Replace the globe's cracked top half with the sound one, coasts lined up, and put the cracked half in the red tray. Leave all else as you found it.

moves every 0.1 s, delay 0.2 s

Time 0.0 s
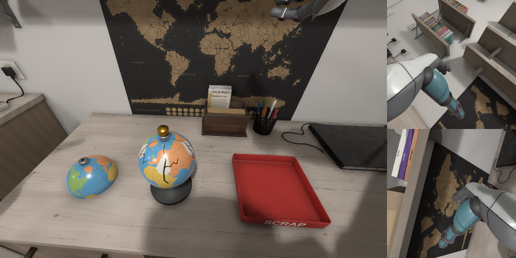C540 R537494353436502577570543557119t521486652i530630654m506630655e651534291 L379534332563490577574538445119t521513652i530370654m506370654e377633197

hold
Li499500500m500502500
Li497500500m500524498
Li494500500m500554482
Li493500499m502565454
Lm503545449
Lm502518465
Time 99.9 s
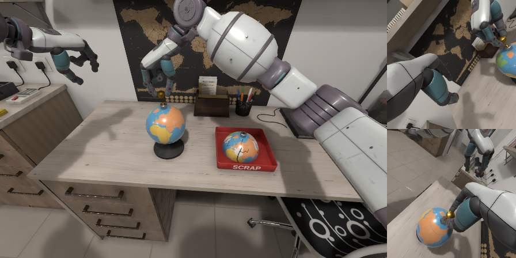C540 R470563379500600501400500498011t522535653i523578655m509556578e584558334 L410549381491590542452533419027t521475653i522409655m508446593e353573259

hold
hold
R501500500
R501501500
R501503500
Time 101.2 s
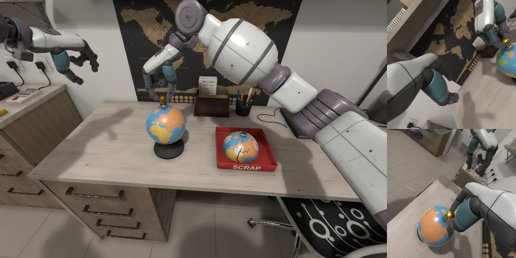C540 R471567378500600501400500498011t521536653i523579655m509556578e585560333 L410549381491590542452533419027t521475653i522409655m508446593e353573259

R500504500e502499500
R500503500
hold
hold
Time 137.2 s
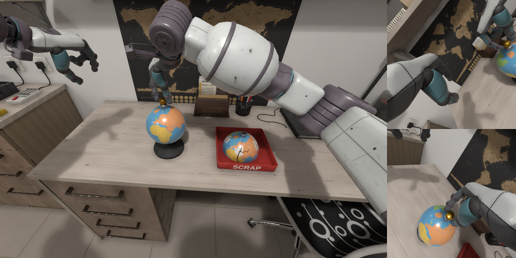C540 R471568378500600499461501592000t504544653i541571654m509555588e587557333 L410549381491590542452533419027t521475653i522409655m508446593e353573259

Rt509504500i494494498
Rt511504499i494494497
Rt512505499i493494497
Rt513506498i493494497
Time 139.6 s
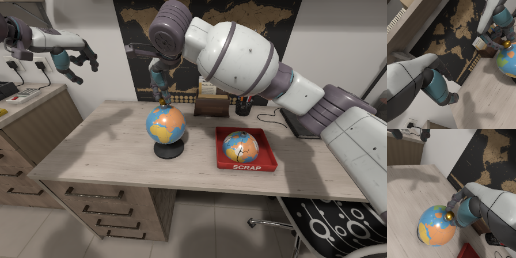C540 R471568378500600499461501592002t508542653i537573655m509555588e587557333 L410549381491590542452533419027t521475653i522409655m508446593e353573259

Rt512508498i493492497
Rt511509497i495491497
hold
Rt502497500i498502500
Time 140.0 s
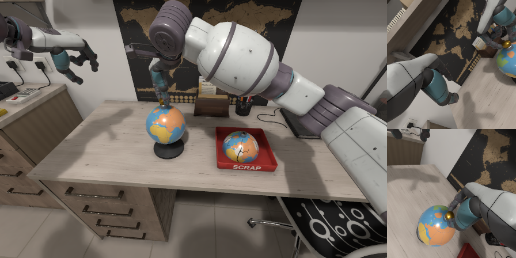C540 R471568378500600499461501592010t517536654i527578655m509555588e587557333 L410549381491590542452533419027t521475653i522409655m508446593e353573259

Rt500495500i499505500
Rt498496500i501504500
Rt492499500i508501500
Rt486504500i514496500
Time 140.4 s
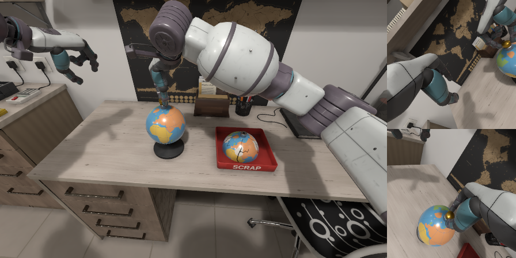C540 R471568378500600499461501592014t521533653i523581655m509555588e587557333 L410549381491590542452533419027t521475653i522409655m508446593e353573259

Rt484509500i516492500
Rt489510500i510491500
Rt498510500i502491499
Rt506510499i495490498
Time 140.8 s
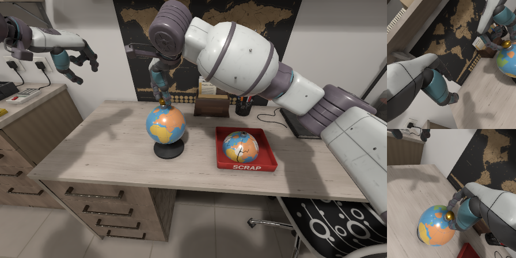C540 R471568378500600499461501592011t507535654i538578655m509555588e587557333 L410549381491590542452533419027t521475653i522409655m508446593e353573259

Rt509510499i493489497
Rt509505500i495493498
Rt509504500
Rt510504499i495494497
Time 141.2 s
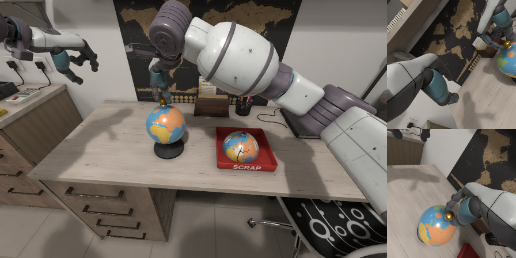C540 R471568378500600499461501592000t505544653i539571655m509555588e587557333 L410549381491590542452533419027t521475653i522409655m508446593e353573259

Rt511504499i493494497
Rt512505498i492494496
Rt513506498i493493497
Rt512508498i493492497
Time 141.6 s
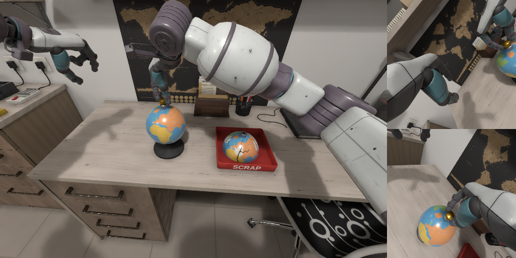C540 R471568378500600499461501592003t509541653i536574655m509555588e587557333 L410549381491590542452533419027t521475653i522409655m508446593e353573259

Rt511509497i494491497
Rt509510497
Rt503499499i498501499
Rt501496500i500504500
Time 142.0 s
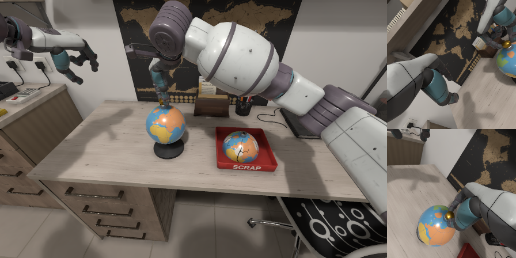C540 R471569378500600499461501592010t518536654i525578655m509555588e587557333 L410549381491590542452533419027t521475653i522409655m508446593e353573259

Rt500496500i501504500
Rt495498500i505502500
Rt488502500i511498500
Rt483507500i515493500
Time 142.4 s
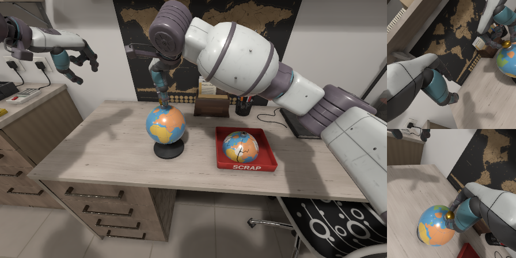C540 R471568378500600499461501592016t521532653i524582655m509555588e587557333 L410549381491590542452533419027t521475653i522409655m508446593e353573259

Rt486509500i513491500
Rt495509499i506492499
Rt504510499i498491498
Rt509511499i494489497
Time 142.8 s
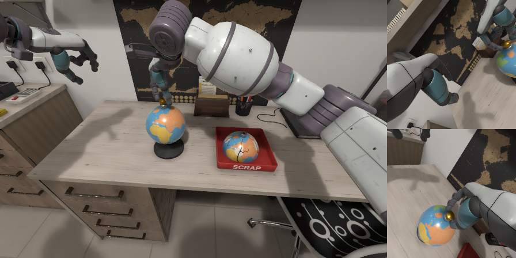C540 R471568378500600499461501592008t504537654i540576655m509555588e587557333 L410549381491590542452533419027t521475653i522409655m508446593e353573259

Rt509506500i494492498
Rt509505500
Rt509504500i494494498
Rt510504499i494494497
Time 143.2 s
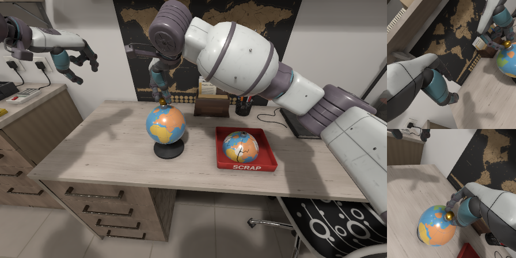C540 R471568378500600499461501592000t506544653i539571655m509555588e587557333 L410549381491590542452533419027t521475653i522409655m508446593e353573259

Rt511505498i493494497
Rt512506498i493493497
Rt513507498i493493497
Rt512508498i494492497
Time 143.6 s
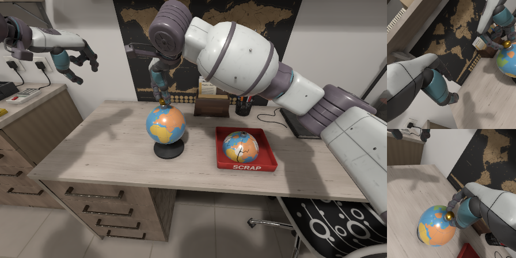C540 R471568378500600499461501592005t510540653i534575655m509555588e587557333 L410549381491590542452533419027t521475653i522409655m508446593e353573259

Rt510510497i495491497
Rt504499500i496500500
Rt502497500i499503500
Rt501495500i500504500
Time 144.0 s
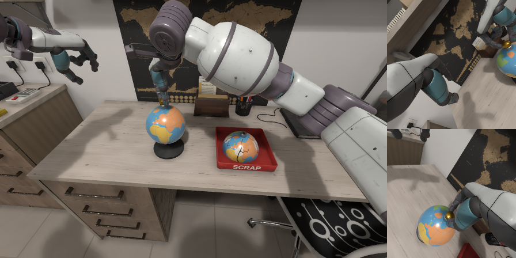C540 R471568378500600499461501592010t519536654i525578655m509555588e587557333 L410549381491590542452533419027t521475653i522409655m508446593e353573259

Rt498497500i503503500
Rt491500500i509500500
Rt485505500i515495500
Rt484509499i515491499
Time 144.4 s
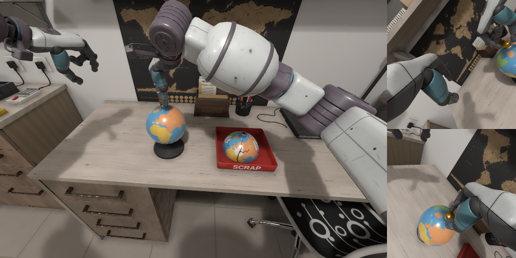C540 R471568378500600499461501592017t521531654i524582655m509555588e587557333 L410549381491590542452533419027t521475653i522409655m508446593e353573259

Rt491510499i509491499
Rt500510500i501491499
Rt507510500i495490498
Rt509510499i493490497
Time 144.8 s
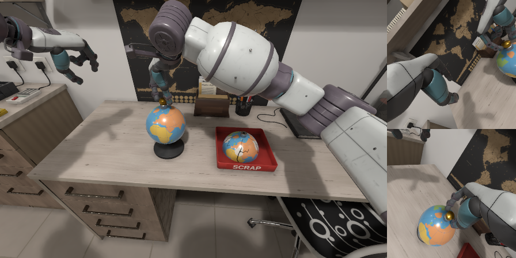C540 R471568378500600499461501592005t503539653i542574655m509555588e587557333 L410549381491590542452533419027t521475653i522409655m508446593e353573259

Rt509505500i495493498
Ri495494498
Rt510504499i494494497
Rt511504498i493494497
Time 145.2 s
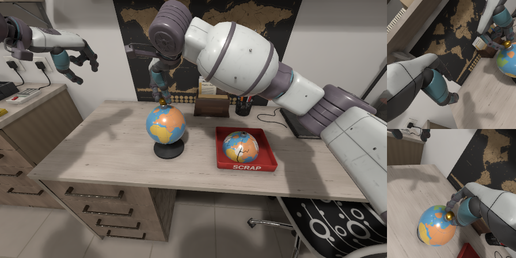C540 R471568378500600499461501592000t506544653i539571655m509555588e587557333 L410549381491590542452533419027t521475653i522409655m508446593e353573259

Rt512505498i493494497
Rt513506498i493493497
Rt512508498i493492497
Rt511509497i494491497
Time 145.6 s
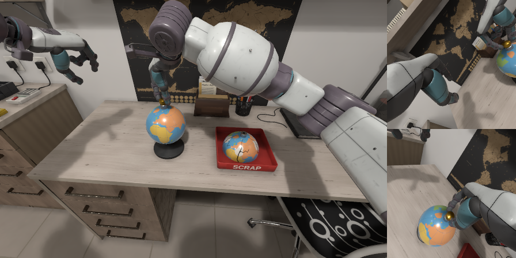C540 R471568378500600499461501592006t511539653i533575655m509555588e587557333 L410549381491590542452533419027t521475653i522409655m508446593e353573259

hold
Rt503498500i498502500
Rt501496500i500505500
Rt499496500i501505500
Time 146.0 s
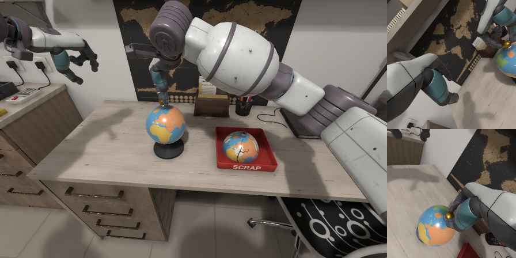C540 R471569378500600499461500592011t521535653i524578655m509555588e587557333 L410549381491590542452533419027t521475653i522409655m508446593e353573259

Rt493498500i506502500
Rt487503500i513497500
Rt484508500i516492500
Rt488510500i512490500
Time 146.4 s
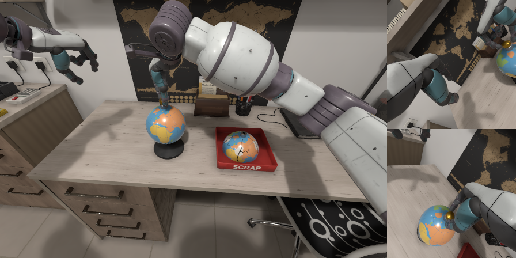C540 R471568378500600499461501592017t519531653i526583655m509555588e587557333 L410549381491590542452533419027t521475653i522409655m508446593e353573259

Rt496510499i504491499
Rt504510499i496490498
Rt509510499i493489497
Rt509505500i494493498
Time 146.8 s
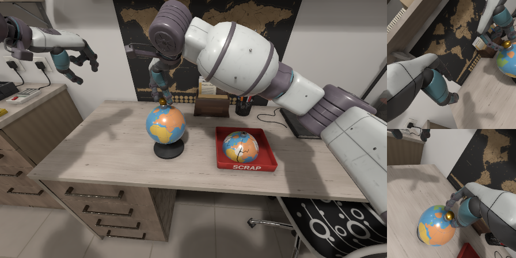C540 R471568378500600499461501592003t503541653i542573655m509555588e587557333 L410549381491590542452533419027t521475653i522409655m508446593e353573259

Rt509504500
Rt510504500i495494498
Rt511505499i494494497
Rt512505498i493494496
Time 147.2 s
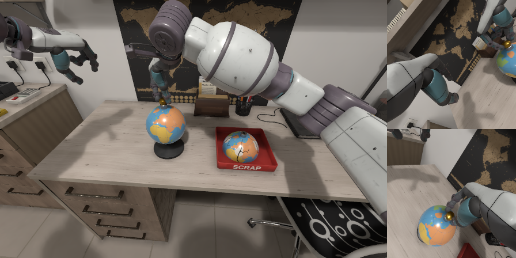C540 R471568378500600499461501592000t506543653i538571655m509555588e587557333 L410549381491590542452533419027t521475653i522409655m508446593e353573259

Rt512506498i492493497
Rt512507498i493492497
Rt511509497i494491497
Rt510510497i496490497
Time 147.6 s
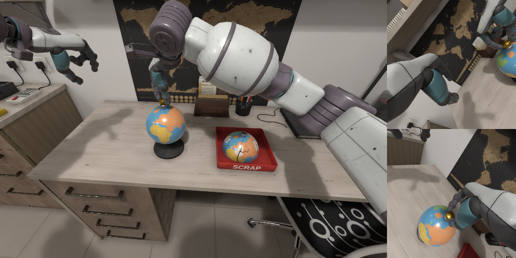C540 R471568378500600499461501592007t513538653i532576655m509555588e587557333 L410549381491590542452533419027t521475653i522409655m508446593e353573259

Rt504499500i497501500
Rt502496500i499504500
Rt501496500i500505500
Rt496497500i504502500
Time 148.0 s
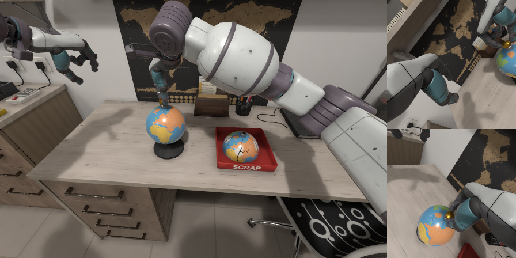C540 R471569378500600499461501592011t521535653i524579655m509555588e587557333 L410549381491590542452533419027t521475653i522409655m508446593e353573259

Rt489501500i510499500
Rt484506500i515494500
Rt485510499i514491499
Rt492510499i507491499
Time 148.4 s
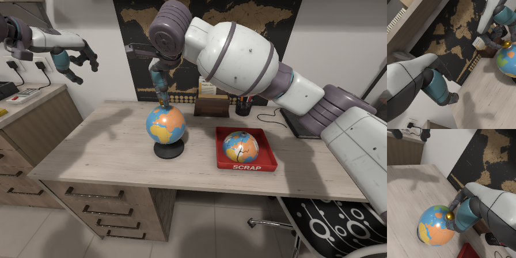C540 R471568378500600499461501592017t516531654i529582655m509555588e587557333 L410549381491590542452533419027t521475653i522409655m508446593e353573259

Rt501510500i499491499
Rt508510500i494490498
Rt509509499i494490497
Rt509505500i495493498
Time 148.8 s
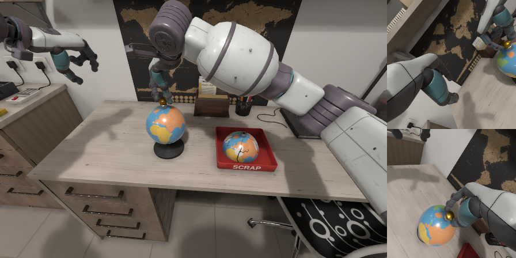C540 R471568378500600499461501592000t503543653i541572655m509555588e587557333 L410549381491590542452533419027t521475653i522409655m508446593e353573259

Rt510504500
Rt511504499i494494497
Rt511504499i493494497
Rt512505498i492494496
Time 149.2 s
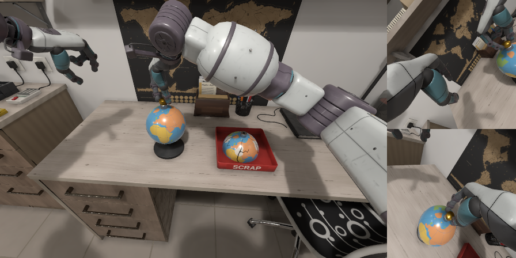C540 R471568378500600499461501592000t507543653i538572655m509555588e587557333 L410549381491590542452533419027t521475653i522409655m508446593e353573259

Rt513506498i493493497
Rt513508498i494492497
Rt512509497i495491497
hold
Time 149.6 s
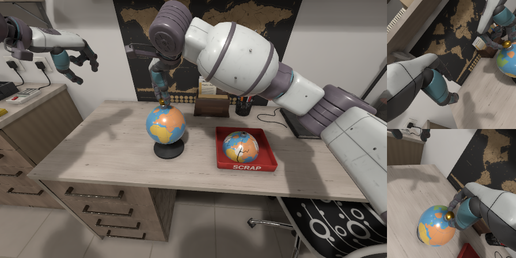C540 R471569378500600499461501592008t513538653i530577655m509555588e587557333 L410549381491590542452533419027t521475653i522409655m508446593e353573259

Rt504507498i498494498
Rt502499499i500501499
Rt501495500i500505500
hold
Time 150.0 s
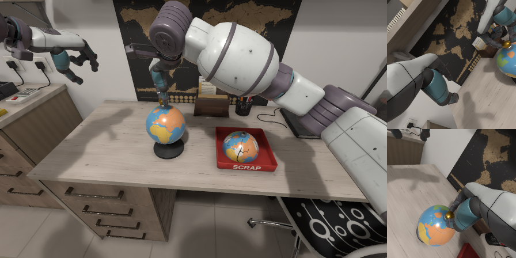C540 R471569378500600499461501592011t520535653i523578655m509555588e587557333 L410549381491590542452533419027t521475653i522409655m508446593e353573259

hold
hold
hold
hold
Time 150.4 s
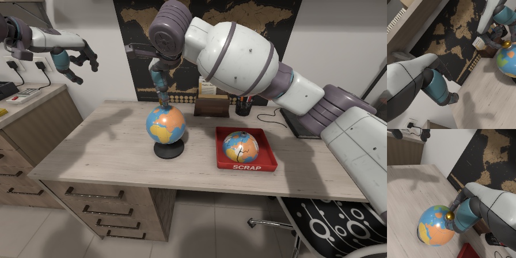C540 R471568378500600499461501592018t521531653i523583655m509555588e587557333 L410549381491590542452533419027t521475653i522409655m508446593e353573259

Rt500501500i499501500m500500503
Ri499502500
hold
Rt500498500i500502500m499500502
Rt500498500m499500502
R500498500t500497500i499503500
R500493500t500494500i499506500m500500501
R501486500501500500500t500491500i499509500
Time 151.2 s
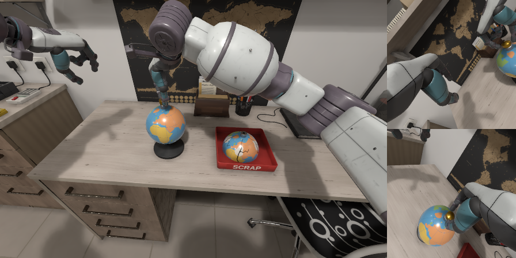C540 R471568378500600499461501592020t521530653i523586655m508555592e587557333 L410549381491590542452533419027t521475653i522409655m508446593e353573259

R504478499502499501500t500490500i499510500
R511476498503497501500
R521478497506494500500e523490494
R531483495509492500500e538494488
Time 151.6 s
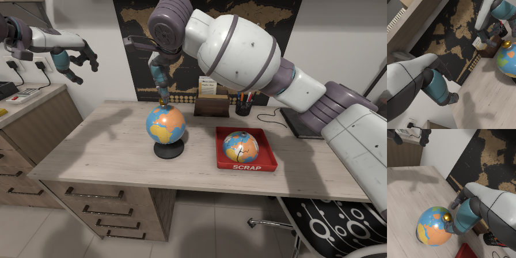C540 R472563378499600501461499592033t521521653i522595655m508555593e587554334 L410549381491590542452533419027t521475653i522409655m508446593e353573259

R539487494511490501500e550501481
R543492494512488502500e555507475
R544494494513488502500e557508470
R542495494512488501500
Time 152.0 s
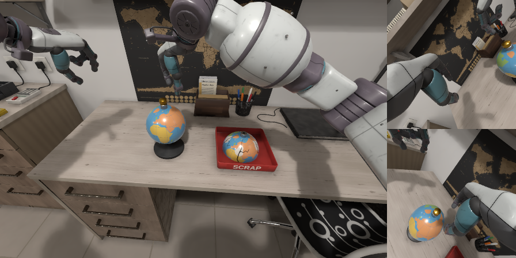C540 R483555377498599513451488586038t521518653i521598655m508555593e602552329 L410549381491590542452533419027t521475653i522409655m508446593e353573259

R540495494511489501500
R534496495510490501500
R528497496508492501500
R520498498505494501500
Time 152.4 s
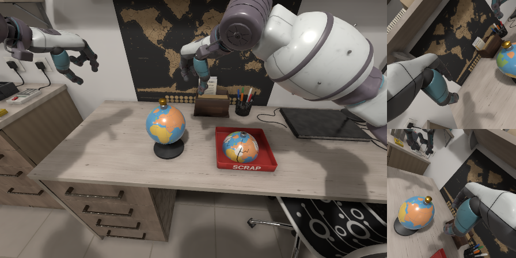C540 R501553375493595531438472573038t521518653i521598655m508555593e624556316 L410549381491590542452533419027t521475653i522409655m508446593e353573259

R513499499503497500500
R507499500502498500500
hold
hold
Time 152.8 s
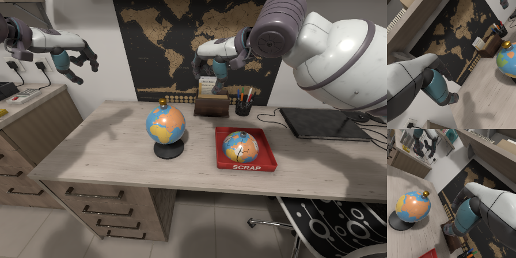C540 R510551375489591539432464564038t521518653i521598655m508555593e636557307 L410549381491590542452533419027t521475653i522409655m508446593e353573259

hold
hold
hold
hold
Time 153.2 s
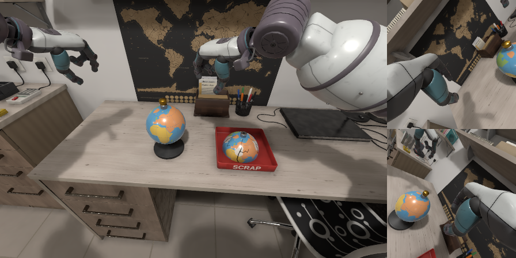C540 R511551375488591540431464563038t521518653i521598655m508555593e637557306 L410549381491590542452533419027t521475653i522409655m508446593e353573259

hold
hold
hold
hold
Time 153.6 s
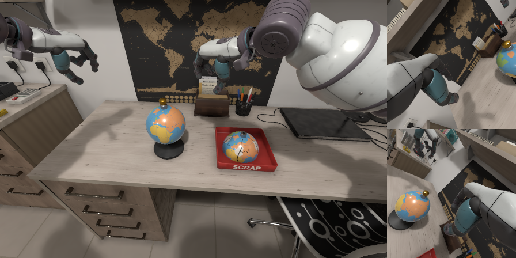C540 R511551375488591539432464563038t521518653i521598655m508555593e637557306 L410549381491590542452533419027t521475653i522409655m508446593e353573259

hold
hold
hold
hold
